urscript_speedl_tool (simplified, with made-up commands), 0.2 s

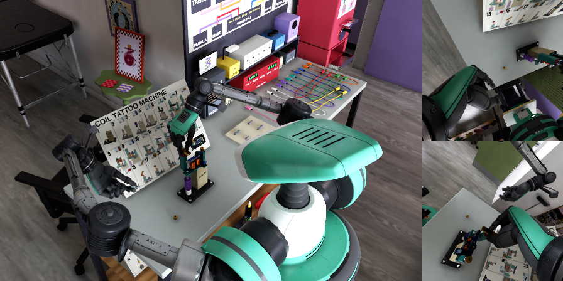R -93 845 949, -3 100 -4, -69 -5 -73, 0, tips 15 35 124, 16 57 125, 6 45 62, -10 43 56, -22 42 51. L -245 857 794, 93 26 -25, 20 -95 -23, 11, tips 15 -28 124, 15 -65 126, 7 -43 74, -10 -41 66, -21 -39 60. Base. Camera 1950, 0 65 76, 100 0 0

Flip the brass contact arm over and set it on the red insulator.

right: speedl(in_tool([0.000, 0.000, 0.005, 0.00, 0.00, 0.00]), a=5)
right: rq_move(254)
right: set_thumb([0.000, 0.000, 0.000])
right: set_index([0.000, 0.000, 0.000])
right: set_middle([0.000, 0.000, 0.000])
right: set_ring([0.000, 0.000, 0.000])
right: set_little([0.000, 0.000, 0.000])
left: speedl(in_tool([0.000, 0.000, 0.000, 0.00, 0.00, 0.00]), a=5)
left: rq_move(226)
left: set_thumb([0.000, 0.000, 0.000])
left: set_index([0.000, 0.000, 0.000])
left: set_middle([0.000, 0.000, 0.000])
left: set_ring([0.000, 0.000, 0.000])
left: set_little([0.000, 0.000, 0.000])
set_base([0.000, 0.000, 0.00])
